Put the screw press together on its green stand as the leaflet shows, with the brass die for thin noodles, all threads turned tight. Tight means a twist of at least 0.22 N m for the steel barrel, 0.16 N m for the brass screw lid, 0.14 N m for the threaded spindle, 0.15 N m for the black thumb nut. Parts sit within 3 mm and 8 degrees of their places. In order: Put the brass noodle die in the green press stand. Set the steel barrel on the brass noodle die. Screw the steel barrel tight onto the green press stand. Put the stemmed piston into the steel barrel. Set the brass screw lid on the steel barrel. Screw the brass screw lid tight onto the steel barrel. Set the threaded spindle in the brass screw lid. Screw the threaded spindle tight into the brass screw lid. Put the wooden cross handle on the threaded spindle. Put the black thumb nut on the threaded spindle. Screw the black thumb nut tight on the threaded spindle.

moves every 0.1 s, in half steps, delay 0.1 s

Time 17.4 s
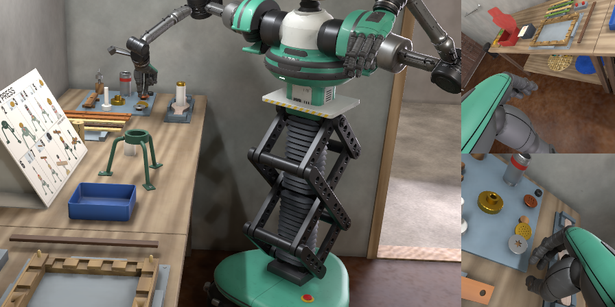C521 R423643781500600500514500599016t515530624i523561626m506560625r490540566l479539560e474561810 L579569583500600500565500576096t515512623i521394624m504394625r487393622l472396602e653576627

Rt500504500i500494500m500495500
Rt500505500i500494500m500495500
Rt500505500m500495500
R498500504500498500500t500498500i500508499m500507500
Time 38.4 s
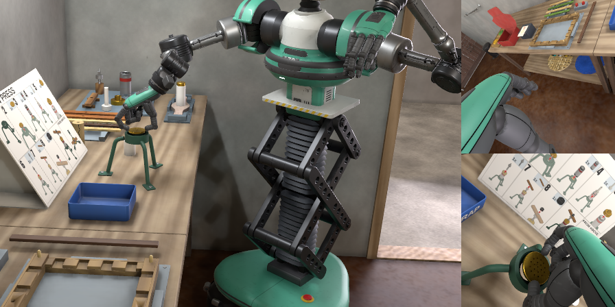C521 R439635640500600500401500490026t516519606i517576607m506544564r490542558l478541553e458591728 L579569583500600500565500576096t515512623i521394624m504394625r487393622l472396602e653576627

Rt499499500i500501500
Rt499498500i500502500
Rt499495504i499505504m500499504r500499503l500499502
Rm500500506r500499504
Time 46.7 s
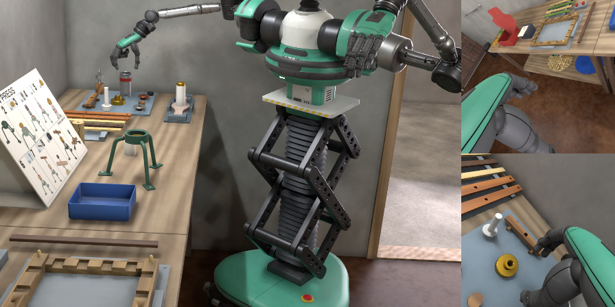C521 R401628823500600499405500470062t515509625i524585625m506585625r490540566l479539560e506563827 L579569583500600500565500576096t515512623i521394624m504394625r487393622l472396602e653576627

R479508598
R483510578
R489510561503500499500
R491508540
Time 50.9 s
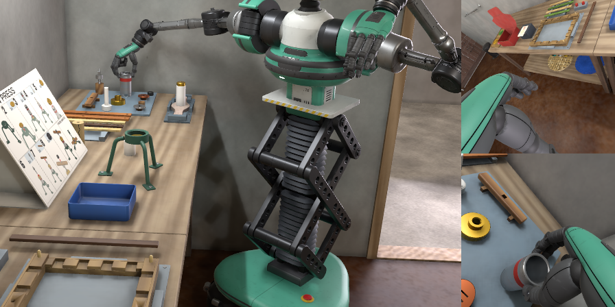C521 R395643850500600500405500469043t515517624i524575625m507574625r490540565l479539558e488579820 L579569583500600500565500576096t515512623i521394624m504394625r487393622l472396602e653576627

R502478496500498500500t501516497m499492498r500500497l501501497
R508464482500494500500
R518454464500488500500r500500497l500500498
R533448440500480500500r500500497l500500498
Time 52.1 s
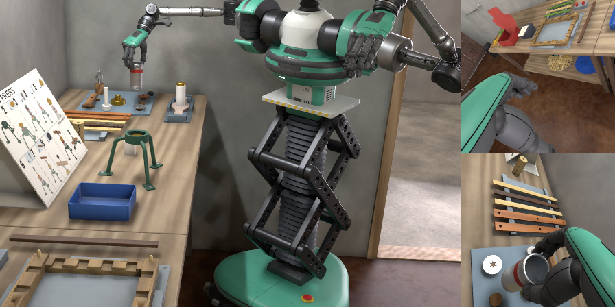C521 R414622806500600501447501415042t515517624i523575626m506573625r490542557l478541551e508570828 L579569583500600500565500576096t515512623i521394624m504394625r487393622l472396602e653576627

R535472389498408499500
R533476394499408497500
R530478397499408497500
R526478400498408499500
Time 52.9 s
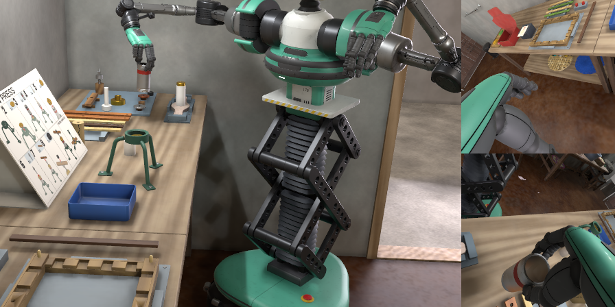C521 R427614763499600500566501425042t515517624i523575626m506573625r490542556l478542551e479569815 L579569583500600500565500576096t515512623i521394624m504394625r487393622l472396602e653576627

R523480397500414500500
R517482420500438500500
R512488447500462500500
R511490461498472499500
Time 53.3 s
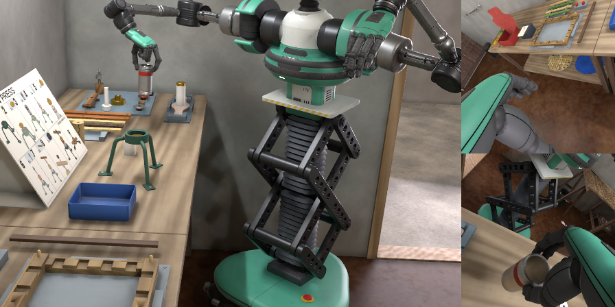C521 R432610741499600500598501480042t515517624i523575626m506573625r490542556l478542551e464569799 L579569583500600500565500576096t515512623i521394624m504394625r487393622l472396602e653576627

R510492463498474499500
R508492462500474500500e479484463 Le501500498
R507492459500474500500e481472463 Le501500498
R509484439500466500500t500516497m501493498r500501500e475462441
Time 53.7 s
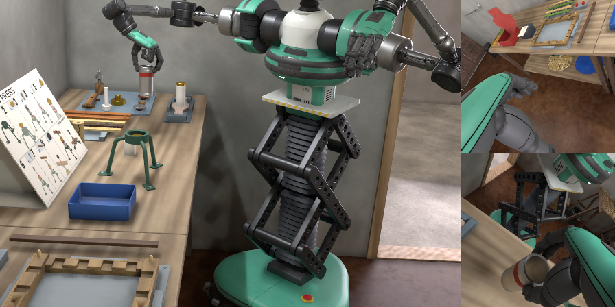C521 R434609732500600500600500505042t515517624i523575626m506573625r490542556l478542551e459568791 L579569583500600500565500576096t515512623i521394624m504394625r487393622l472396602e653576627

R516482402500448500500e469452401
R519480375499440502500e469440371
R516482367499446502500e483442359
R515484376500456500500e498452364
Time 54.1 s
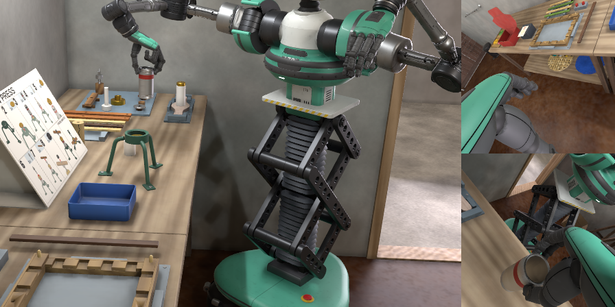C521 R436606716500600500594500534042t514517624i524575626m507573625r490543556l478542551e452558771 L579569583500600500565500576096t515512623i521394624m504394625r487393622l472396602e653576627

R510488391499466502500e511462376
R507490409497476501500e517474396
R503494427497482501500e520482410
R503500449499488502500e517490436
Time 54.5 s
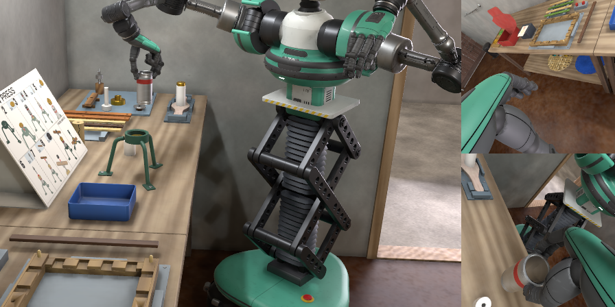C521 R438604688500600500578500562042t514517624i524575626m507573625r490543556l478542551e453550744 L579569583500600500565500576096t515512623i521394624m504394625r487393622l472396602e653576627

R500504470499492502500e512498464
R499502487e504502482
Re501500494
R500498500
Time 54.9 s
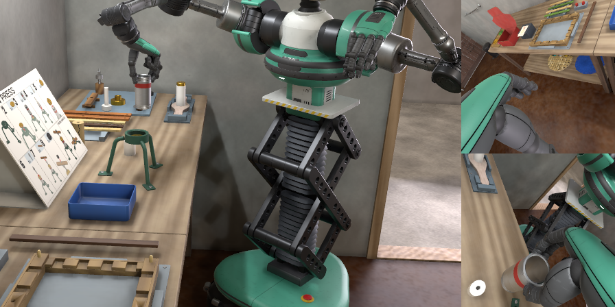C521 R438605680500600500574500567042t514517624i524575626m507573625r490543556l478542551e456549734 L579569583500600500565500576096t515512623i521394624m504394625r487393622l472396602e653576627

R502498501t502516497i499491498
hold
B502502500
B508507500
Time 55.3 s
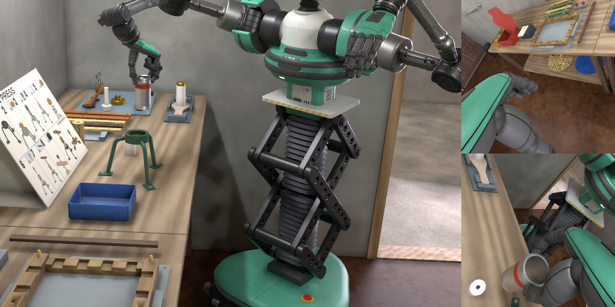C521 R438605680500600500574500567042t514517624i524574625m507573625r490543556l478542551e456549734 L579569583500600500565500576096t515512623i521394624m504394625r487393622l472396602e653576627

B516514500
B524522500
B530527500
B534531500
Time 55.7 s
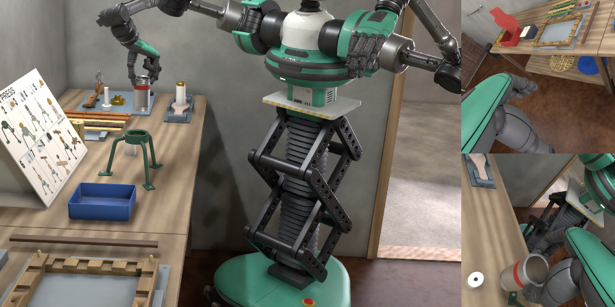C521 R438605673500600499574501567042t514517624i524574625m507573625r490543556l478542551e456549726 L579568576500600499565500576096t515512623i521394624m504394625r487393622l472396602e653576619

B535532501
Rt503516498m499492498 B534531500
B530528500
B526524500
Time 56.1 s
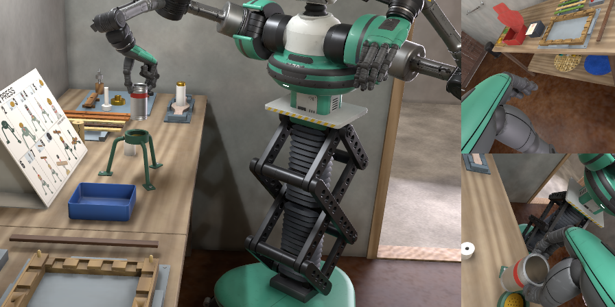C521 R439605651500600500574500567042t515517624i524574625m507573625r490543556l478542551e457549706 L580569554500600500565500576096t515512623i521394624m504394625r487393622l472396602e654576599

B519518500
B511510500
Rt500517497
hold
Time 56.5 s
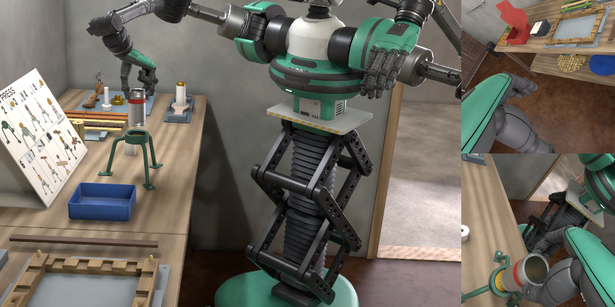C521 R440605638500600500574500567042t516517625i524574625m506572625r490543556l478542551e457549694 L580570541500600500565499576096t515512623i521394624m504394625r487393622l472396602e655576587

hold
hold
hold
hold
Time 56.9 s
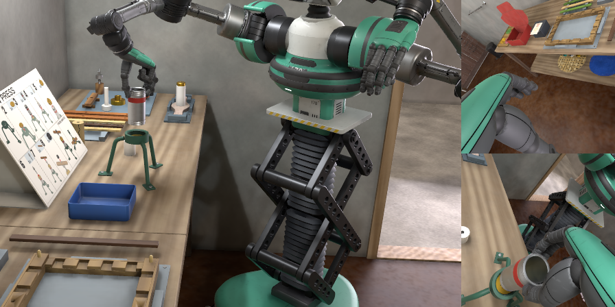C521 R439605640500600500574501567042t515517625i524574625m506573625r490543556l478542551e457549694 L580569543500600500565500576096t515512623i521394624m504394625r487393622l472396602e654576587

hold
hold
hold
hold
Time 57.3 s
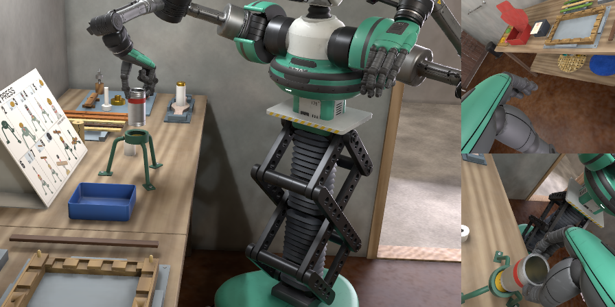C521 R440605639500600500574500567042t515517625i524574625m506573625r490543556l478542551e457549694 L580569542500600500565500576096t515512623i521394624m504394625r487393622l472396602e655576587

R501504498
R503512499
R503518499
R502518501
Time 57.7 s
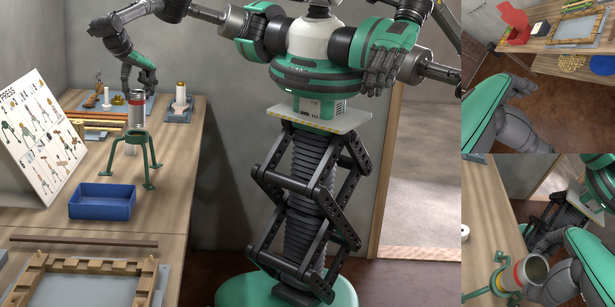C521 R440607639500600500574500567042t515517625i524574625m506573625r490543556l478542551e457549694 L580569542500600500565500576096t515512623i521394624m504394625r487393622l472396602e655576587

R500518500
R500518500
R503512499
R502506501
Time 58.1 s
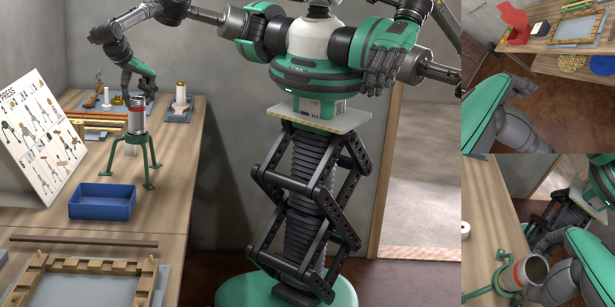C521 R440612639500600500574500567042t515517625i524574625m506573625r490543556l478542551e457552694 L580569542500600500565500576096t515512623i521394624m504394625r487393622l472396602e655576587

hold
hold
R502498501500506500500
R502498501500514500500t500517497i500493499m500494498
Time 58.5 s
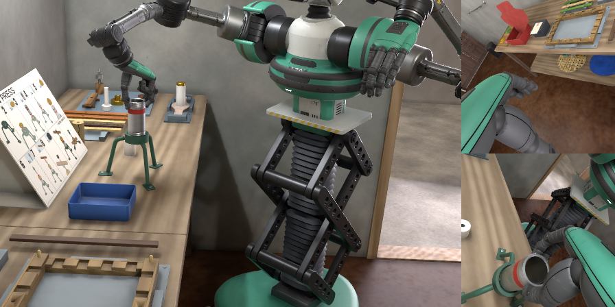C521 R440613639500600500574500567042t515516625i523574625m506572625r490543556l478542551e456552693 L580569542500600500565500576096t515512623i521394624m504394625r487393622l472396602e655576587

R502498501500526500500
R502498501500540500500e495498515
R502498501500570500500
R502498501499598502500t502516497
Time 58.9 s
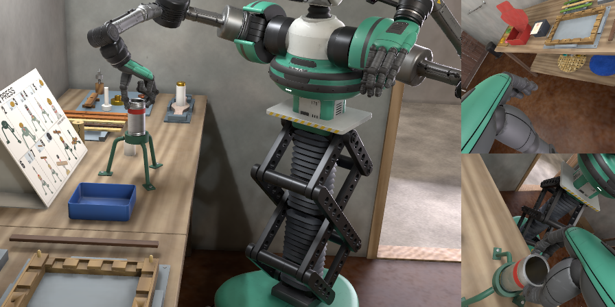C521 R440613639500600500585500552042t514516625i524573625m506572625r490543556l478542551e456552695 L580569542500600500565500576096t515512623i521394624m504394625r487393622l472396602e654576587

R503498499500610500500e479522593
R502498501498612499500
R502496501498614499500
R502496501498614499500t504516498
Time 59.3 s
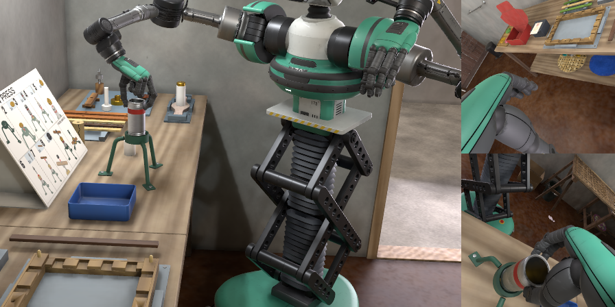C521 R440613639499600501598501478042t513516624i524573625m506572625r490543556l478542551e452556713 L580569542500600500565500576096t515512623i521394624m504394625r487393622l472396602e655576587

R502496501498614499500e514504609
R502496501498612499500
R502496501497604501500t506517498i499494499
R504496500497596501500
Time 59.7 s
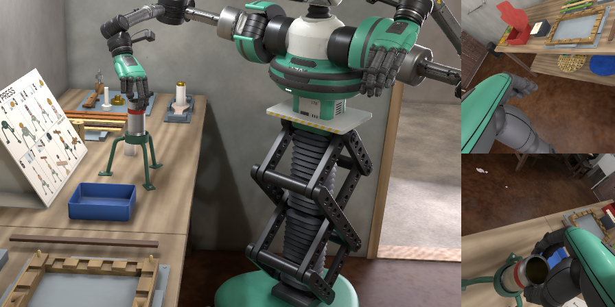C521 R439613638500600502548502412042t512516624i524573625m506572625r490543556l478542551e455557735 L580569542500600500565500576096t515512623i521394624m504394625r487393622l472396602e655576587

R504496500498590499500
R504498500498588499500e508518527
R504498500499588502500
R504496500499590502500e495510496
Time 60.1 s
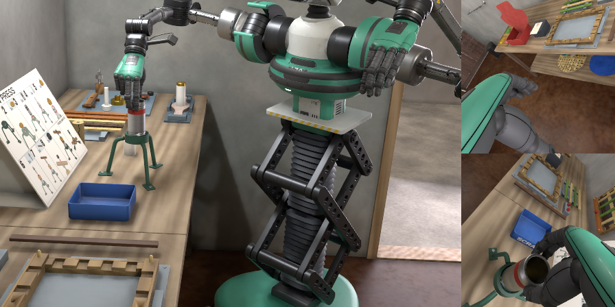C521 R439613639501600501482501402042t513516625i524574625m506573625r490543556l478542551e458560745 L580569543500600500565500576096t515512623i521394624m504394625r487393622l472396602e655576587

R505496498500594500500
R505498498500602500500
R503498497499608502500
R503498497499612502500
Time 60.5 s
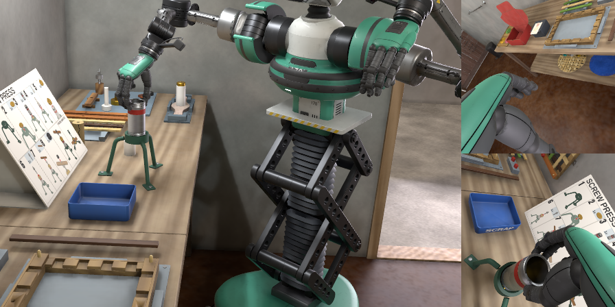C521 R439613639502600500422502438042t514517625i524574625m506573625r490543556l478542551e456560740 L580569543500600500565500576096t515512623i521394624m504394625r487393622l472396602e655575587

R503496497500614500500e487462394
R503498497502612501500t506515498i498491499e497456387
R503498497502612501500
R503498497502614501500e507486398
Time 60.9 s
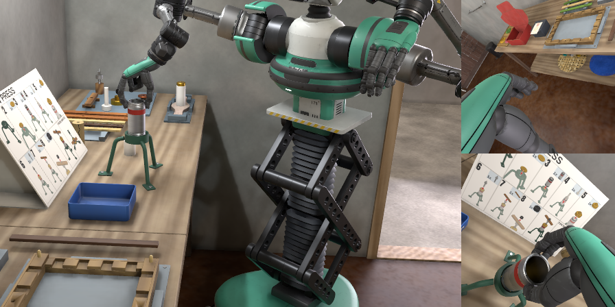C521 R439613639501600499400502506042t514517625i524575625m506573625r490543556l478542551e453552720 L580569543500600500565500576096t515512623i521394624m504394625r487393622l472396602e655575587

R503498497501614498500e515482406
R502498496501612498500e522474414
R502498496500612500500t502514497e525474428
R501498498500584500500
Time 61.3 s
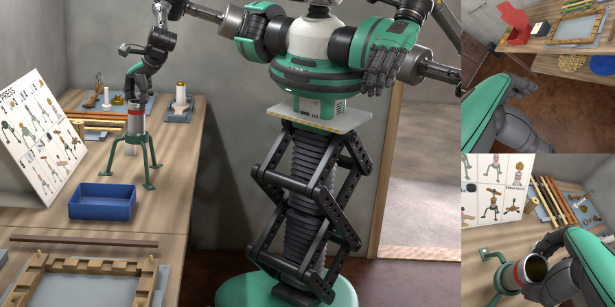C521 R439613640500600499446501584042t516517625i523575626m506573625r490543556l478542551e456548701 L580569543500600500565500576096t515512623i521394624m504394625r487393622l472396602e655575587

R501498498500540500500e508496477
hold
R500498500500500500500
Rt501514498
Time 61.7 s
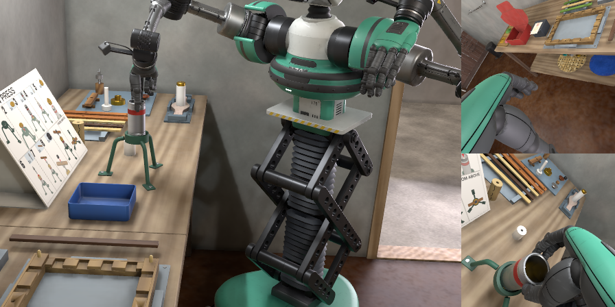C521 R439613639499600499482500598042t516517624i523575626m506573625r490543556l478542551e458547695 L580569543500600500565500576096t515512623i521394624m504394625r487393622l472396602e655575587

R499500497500496500500t500507499i500496499m500497499
R499500497501490498500t500501500i500501500m500501500
R498498499501478498500t500499500i500501500m500501500
R498498499500462500500t500498500i500501500m500502500
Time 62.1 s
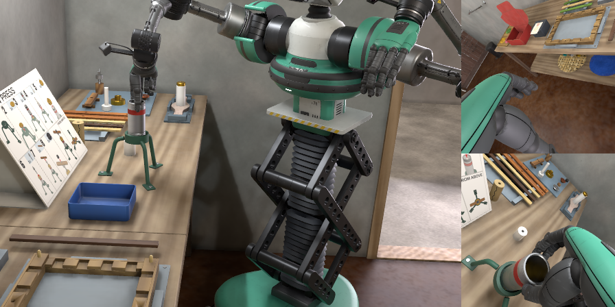C521 R439613639500600500479500598043t516517624i523576626m506574625r490543556l478542551e458547694 L580569543500600500565500576096t515512623i521394624m504394625r487393622l472396602e655575587

R498498499499436502500t500498500i500502500m500502500
R501496498500408500500t500497500i500503500m500503500e495478550
R500496500500394500500t499497500i500504500m501505500r500500503l500499503
R500496500499390502500t499498500i500502500r500497506
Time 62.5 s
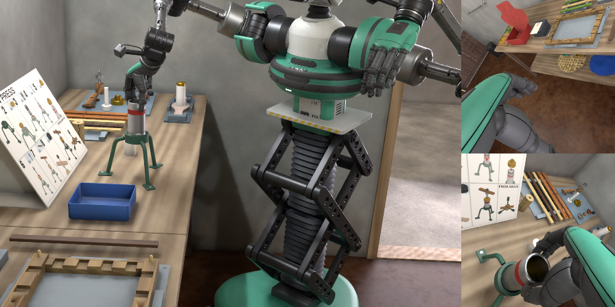C521 R439613639500600500437500577049t516514625i523579626m505577625r490543556l478542551e457544701 L580569542500600500565500576096t515512623i521394624m504394625r487393622l472396602e655575587

R500500500500388500500t499500500r500499504l501498506
R500500500500388500500m500500499r500498506e486544607
R500500500500390500500m500499500r500499505l500500503
R499500502500390500500r500498503l500500502
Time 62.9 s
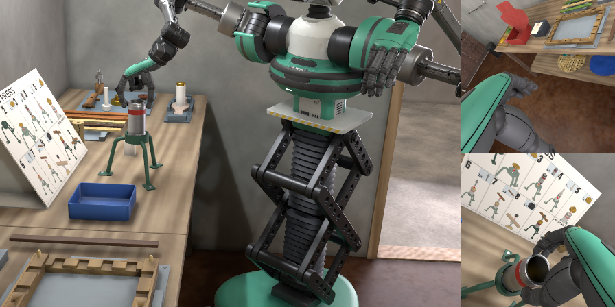C521 R439613639501600500400501504053t515513625i523581626m506581625r490541562l479539557e455547721 L580569542500600500565500576096t515512623i521394624m504394625r487393622l472396602e655575587

R500498500499390502500r500500502l500500502
R502500501499394502500
R499500502498398499500
R497500501499406497500
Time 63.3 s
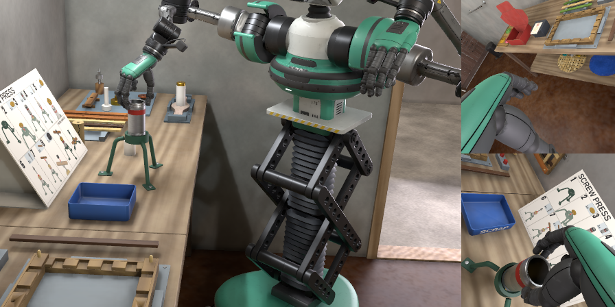C521 R440613639499600501429500430053t515513625i523581626m506580625r490540566l479539559e456558741 L580569543500600500565500576096t515512623i521394624m504394625r487393622l472396602e655575587

R497500501498410499500
R497502501500412500500
R498500499501412498500
R500500500501406498500
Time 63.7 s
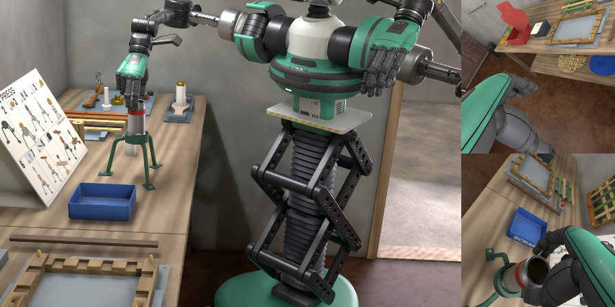C521 R440613639499600500482500402053t515513625i523581626m506580625r490540566l479540559e458562745 L580569543500600500565500576096t515512623i521394624m504394625r487393622l472396602e655575587

R500500500500396500500e478502440
R500500500500390500500
R502500501501388498500
R502498501500388500500
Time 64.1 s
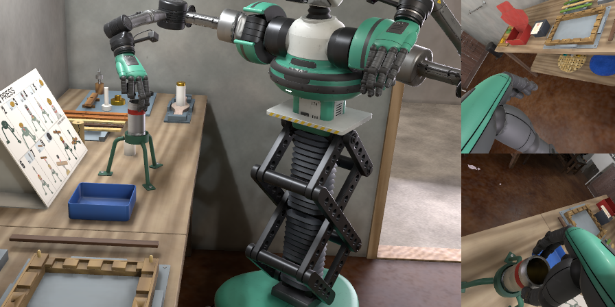C521 R440613639499600501561501421053t515513625i523581626m506580625r490540566l479540559e453562733 L580569543500600500565500576096t515512623i521394624m504394625r487393622l472396602e655575587

R502500501500388500500e494494393
R502500501502388501500
R502500501504388502500e511488396
R499504502504388502500
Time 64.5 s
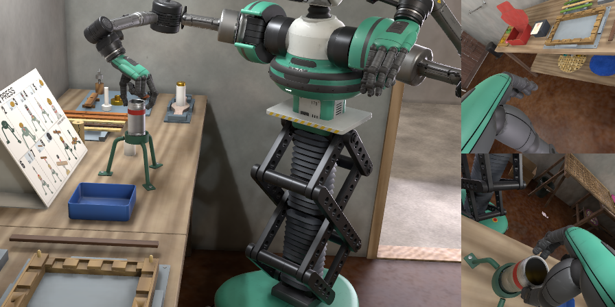C521 R440612639500600499598500481053t515513625i523581626m506580625r490540566l479540559e451561711 L580569543500600500565500576096t515512623i521394624m504394625r487393622l472396602e655575587

R499500502501386503500e518478423
R499498502501412503500e518468449
R498496504503458503500
hold
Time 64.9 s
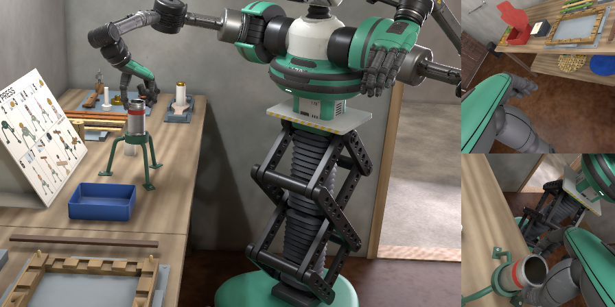C521 R440613639501600499577500563053t515513625i523581626m506580625r490540566l479540559e455557696 L580569542500600500565500576096t515512623i521394624m504394625r487393622l472396602e655575587

R499500502502498501500
hold
hold
R500498500
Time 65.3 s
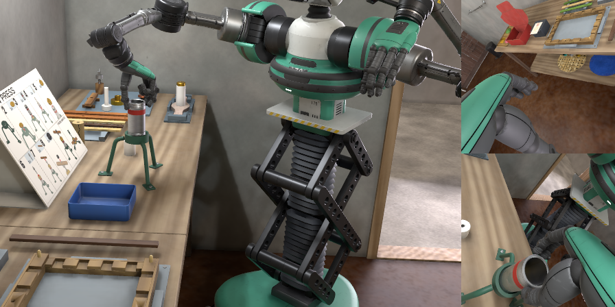C521 R440613639500600500574500567053t515513625i523581626m506580625r490540566l479540559e455557694 L580569543500600500565500576096t515512623i521394624m504394625r487393622l472396602e655575587

Rt500503500i500497500m500497500
Rt500505500i500495500m500495500
R498500499500502500500t500500499i500495500m500495500
R498500499500506500500t500499500i500494500m500495500
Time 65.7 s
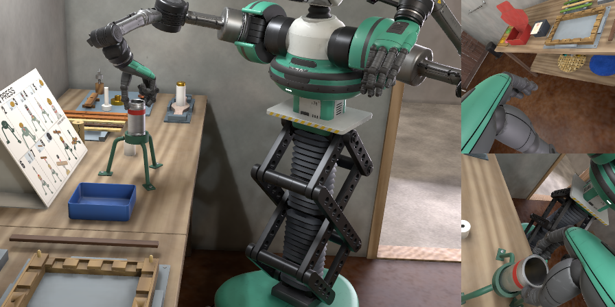C521 R440613639500600500574500567050t515514625i523578626m506578625r490540566l479540559e455557694 L580569542500600500565500576096t515512623i521394624m504394625r487393622l472396602e655575587

R500498500500508500500t500499500i500494500m500495500
R500498500500516500500i500498500m500495500
R500500500500530500500t500505500i500497499m500498499
R498500499500562500500t501510499i500495498m500497498r500500498l500500498e492498529
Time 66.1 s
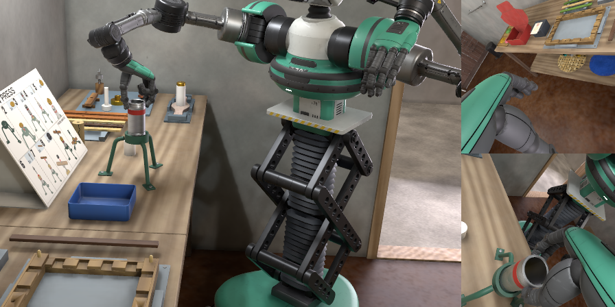C521 R440613639500600500579500562046t515513624i524574626m506573626r490540566l479540559e455557695 L580569543500600500565500576096t515512623i521394624m504394625r487393622l472396602e655575587

R498500499500596500500t501515498i499492498m500494498r500500497
R498500499500612500500t502514498l501500497
R499500502498614499500t502514498i499490498m500492498r500500497e486504603
R499498502498614499500r500500497l501501498
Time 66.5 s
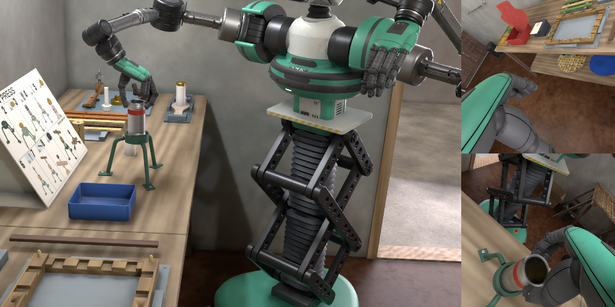C521 R439613639499600501600501504042t514516624i524574625m507573625r490540563l479540557e452558706 L580569542500600500565500576096t515512623i521394624m504394625r487393622l472396602e655575587

R499498502498616499500l500500498e505500613
R499498502498616499500t504514498r500500497l500500498
R499498502498614499500
R499498502498606499500r500500497l500501498e521508586
